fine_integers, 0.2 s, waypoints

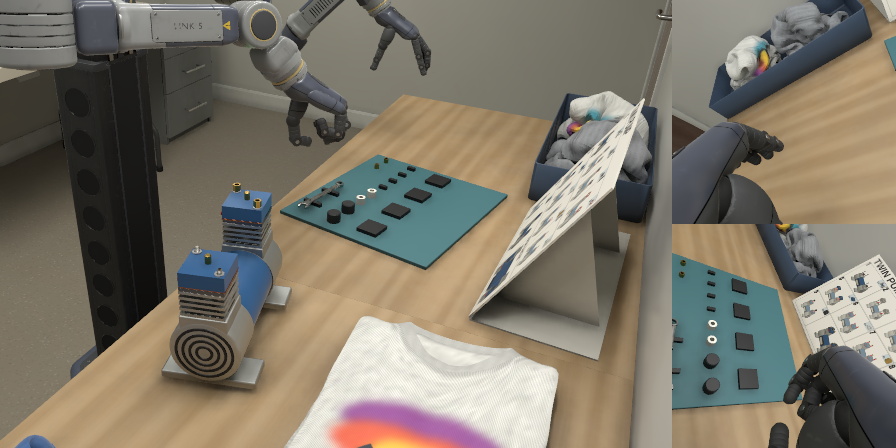R 428 -120 989, 0 -1 -100, 71 70 -1, 10, tips 18 29 107, 18 65 108, 6 44 74, -10 40 66, -21 39 60. L 374 447 975, 0 0 -100, -97 -26 0, 96, tips 15 12 123, 21 -106 124, 4 -106 125, -13 -107 122, -28 -104 102. Base. Camera 857 -1070 1425, -33 81 -49, 91 40 5
42790,-11991,98862,12076,28976,-107,977,1785,2936,10681,1789,6463,10780,629,4361,7406,-957,4000,6598,-2127,3907,5973,37388,44729,97452,-24905,19120,-23,9600,1509,1202,12308,2107,-10567,12423,400,-10621,12530,-1251,-10689,12155,-2812,-10438,10221,0,0,0

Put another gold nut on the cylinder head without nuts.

42589,-6952,97147,13104,28591,-87,960,1789,2918,10682,1787,6468,10775,626,4367,7398,-959,3991,6595,-2110,3909,5982,37389,44744,97446,-24915,19122,-29,9600,1509,1202,12308,2107,-10566,12423,400,-10620,12530,-1251,-10689,12155,-2812,-10438,10221,2,23,-1
